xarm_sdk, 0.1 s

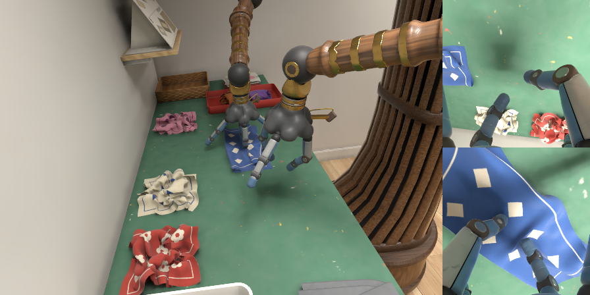R 604 19 25, 0 -4 -100, -1 100 -4, 38, tips 0 -33 188, 146 0 158, 0 25 182, -146 0 158. L 538 371 159, 13 -12 -98, -70 69 -18, 40, tips 0 30 179, 146 0 158, 0 -30 179, -146 0 158. Base. Camera 705 1048 644, -1 -85 -52, -99 7 -10
right.set_servo_cartesian([603.9, 18.6, 24.8, -177.8, -0.2, -179.4])
right.set_gripper_position(167)
right.move_thumb(0.0, -33.4, 187.7)
right.move_index(145.8, -0.2, 157.8)
right.move_middle(-0.1, 24.6, 181.8)
right.move_ring(-146.0, -0.2, 157.6)
left.set_servo_cartesian([537.8, 370.7, 158.9, -169.9, 0.1, -134.5])
left.set_gripper_position(176)
left.move_thumb(0.0, 30.2, 178.8)
left.move_index(145.5, 0.0, 158.1)
left.move_middle(-0.1, -29.9, 179.1)
left.move_ring(-145.7, -0.1, 157.6)
base.move(0.0, 0.0, 0.0)

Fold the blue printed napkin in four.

right.set_servo_cartesian([603.2, 23.5, 16.6, -180.0, -0.3, -179.1])
right.set_gripper_position(46)
right.move_thumb(0.0, -9.4, 177.7)
right.move_index(146.1, -0.2, 157.5)
right.move_middle(-0.1, 19.6, 181.8)
right.move_ring(-146.0, -0.3, 157.8)
left.set_servo_cartesian([538.7, 371.0, 158.5, -169.9, 0.0, -134.5])
left.move_thumb(0.0, 30.6, 178.8)
left.move_index(145.8, 0.0, 157.8)
left.move_middle(-0.1, -29.7, 179.1)
left.move_ring(-145.8, -0.1, 157.5)
base.move(0.2, -0.1, 0.0)
